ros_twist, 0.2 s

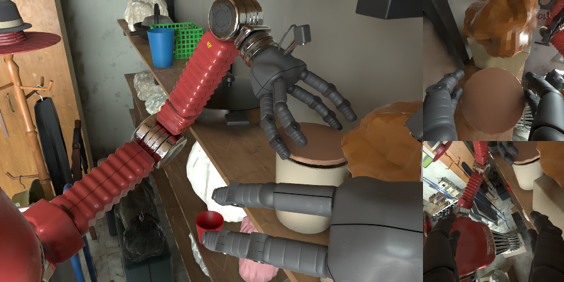R 341 -71 1744, -10 75 -65, 87 -25 -42, 126, tips 18 -74 147, 18 74 147, -18 74 147, -18 -74 147. L 508 128 1727, 28 -76 -59, -94 -34 0, 110, tips 18 65 148, 18 -61 149, -18 -67 147, -18 68 147. Camera 199 -243 1961, 30 82 -49, 94 -34 0

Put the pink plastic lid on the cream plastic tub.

right_twist: {linear: {x: 0.000, y: 0.000, z: 0.000}, angular: {x: 0.00, y: 0.00, z: 0.00}}
right_gripper: {position: 0.126}
right_thumb: {thumb_x: 0.000, thumb_y: 0.000, thumb_z: 0.000}
right_index: {index_x: 0.000, index_y: 0.000, index_z: 0.000}
right_middle: {middle_x: 0.000, middle_y: 0.000, middle_z: 0.000}
right_ring: {ring_x: 0.000, ring_y: 0.000, ring_z: 0.000}
left_twist: {linear: {x: 0.010, y: -0.015, z: -0.009}, angular: {x: 0.00, y: 0.00, z: 0.00}}
left_gripper: {position: 0.111}
left_thumb: {thumb_x: 0.000, thumb_y: 0.000, thumb_z: 0.000}
left_index: {index_x: 0.000, index_y: 0.000, index_z: 0.000}
left_middle: {middle_x: 0.000, middle_y: 0.000, middle_z: 0.000}
left_ring: {ring_x: 0.000, ring_y: 0.000, ring_z: 0.000}
